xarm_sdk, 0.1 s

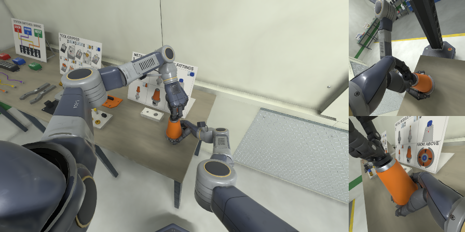R 521 207 64, -43 73 -53, 87 50 -1, 87, tips 16 -6 125, 23 99 124, 5 93 125, -12 91 122, -28 93 108. L 523 208 208, 0 -1 -100, 66 75 -1, 13, tips 16 -33 124, 24 -61 125, 6 -60 124, -10 -43 56, -22 -42 51. Base. Head 23 48. Camera 107 32 699, 62 26 -74, 39 -92 0
right.set_servo_cartesian([520.7, 207.0, 63.8, -178.9, -58.0, 119.0])
right.set_gripper_position(767)
right.move_thumb(16.2, -5.8, 124.5)
right.move_index(22.7, 99.2, 124.2)
right.move_middle(4.9, 92.6, 125.0)
right.move_ring(-12.5, 91.3, 121.7)
right.move_little(-27.8, 92.8, 107.9)
left.set_servo_cartesian([523.3, 208.1, 208.2, -179.5, 0.6, 138.7])
left.set_gripper_position(111)
left.move_thumb(15.8, -33.0, 124.0)
left.move_index(23.6, -60.8, 124.8)
left.move_middle(5.7, -60.4, 124.5)
left.move_ring(-10.3, -43.0, 56.1)
left.move_little(-21.8, -41.6, 50.9)
base.move(0.0, 0.0, 0.0)
head.move(22.7, 48.0)

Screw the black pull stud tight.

right.set_servo_cartesian([520.0, 209.8, 61.7, -180.0, -58.1, 120.2])
right.set_gripper_position(637)
right.move_thumb(15.6, 35.0, 125.5)
right.move_index(19.9, 64.0, 124.3)
right.move_middle(6.1, 86.2, 124.7)
right.move_little(-27.7, 92.8, 108.2)
left.set_servo_cartesian([523.0, 207.8, 208.8, -179.5, 0.3, 138.5])
left.set_gripper_position(0)
left.move_thumb(13.3, -51.6, 117.4)
left.move_index(22.2, -52.8, 122.1)
left.move_middle(6.2, -52.5, 121.6)
left.move_ring(-10.6, -42.6, 55.6)
left.move_little(-21.4, -41.5, 50.9)
base.move(0.2, -0.1, 0.0)
